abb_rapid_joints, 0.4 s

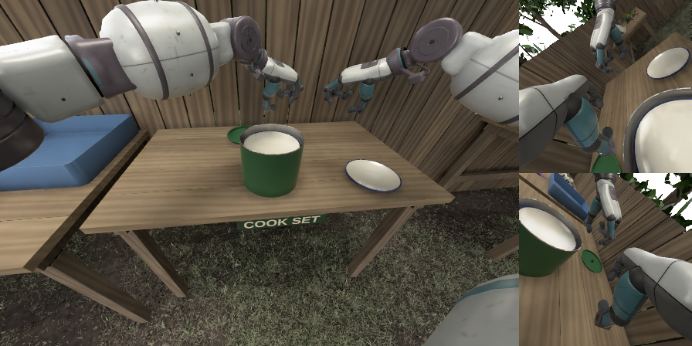R joints -25 84 81 108 97 -56 -24, 662 -575 235, 34 -11 -93, 81 53 24, 31, tips 24 23 136, 24 94 138, 9 54 93. L joints 136 0 -87 73 101 -43 -23, 763 -398 239, 28 -23 -93, 4 97 -23, 31, tips 24 -23 136, 24 -94 137, 9 -54 93. Torso joints 279. Base. Head -28 39. Camera 254 -40 439, 68 -36 -63, -47 -88 0
T_ROB_R: MoveAbsJ [-25.5,83.9,81.0,108.4,97.0,-56.3,-24.0], vmax, fine, tool0;
T_ROB_R: g_MoveTo 31.2;
T_ROB_R: Set_thumb [23.7,22.6,136.0];
T_ROB_R: Set_index [23.9,94.3,137.7];
T_ROB_R: Set_middle [8.9,54.2,92.6];
T_ROB_L: MoveAbsJ [136.4,0.1,-86.8,73.2,100.9,-43.3,-23.5], vmax, fine, tool0;
T_ROB_L: g_MoveTo 31.0;
T_ROB_L: Set_thumb [23.7,-22.5,135.5];
T_ROB_L: Set_index [23.9,-94.0,137.5];
T_ROB_L: Set_middle [8.6,-53.8,92.5];
Set_torso [279.2];
Set_base [0.0,0.0,0.0];
Set_head [-28.0,39.2];

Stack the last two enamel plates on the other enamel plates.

T_ROB_R: MoveAbsJ [-25.5,83.9,81.0,108.4,97.0,-56.3,-24.1], vmax, fine, tool0;
T_ROB_R: g_MoveTo 31.5;
T_ROB_R: Set_thumb [23.9,22.6,136.3];
T_ROB_R: Set_index [23.9,94.3,137.8];
T_ROB_R: Set_middle [8.9,54.2,92.7];
T_ROB_L: MoveAbsJ [136.4,0.1,-86.8,73.1,100.9,-43.3,-23.5], vmax, fine, tool0;
T_ROB_L: g_MoveTo 30.8;
T_ROB_L: Set_thumb [23.6,-22.3,135.5];
T_ROB_L: Set_middle [8.6,-53.8,92.6];
Set_base [-12.5,-69.8,2.2];
